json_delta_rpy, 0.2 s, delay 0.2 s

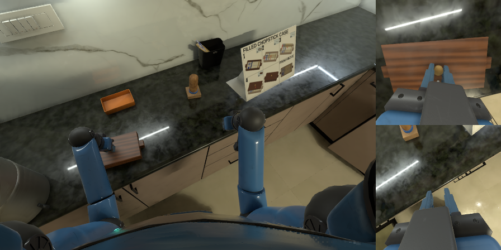R 478 -222 987, 48 0 -88, -1 -100 -1, 30. L 474 320 870, 26 -1 -97, -5 -100 0, 23. Base. Head -6 57. Camera 100 -7 1607, 54 -5 -84, -10 -100 0

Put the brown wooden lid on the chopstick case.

{"right": {"position": {"x": -11.8, "y": -33.0, "z": -34.3}, "rotation": {"roll": 7.4, "pitch": 0.8, "yaw": -8.6}, "grip": 0.29}, "left": {"position": {"x": 0.4, "y": 0.0, "z": 28.0}, "rotation": {"roll": 0.2, "pitch": -0.5, "yaw": 0.0}, "grip": 0.48}}
